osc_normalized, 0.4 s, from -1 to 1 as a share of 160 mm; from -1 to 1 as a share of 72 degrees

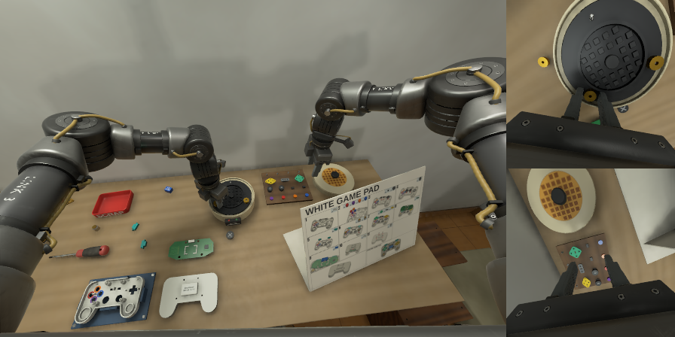R 624 -248 156, 0 0 -100, -100 -5 0, 50. L 530 118 76, -1 0 -100, -59 -81 0, 28. Base. Camera 155 -27 700, 65 0 -76, -1 -100 -2

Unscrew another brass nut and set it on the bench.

[0.000, 0.000, 0.000, 0.000, 0.000, 0.000, 0.09, 0.005, -0.006, 0.003, -0.004, 0.003, -0.706, 0.49, 0.000, 0.000, 0.000]
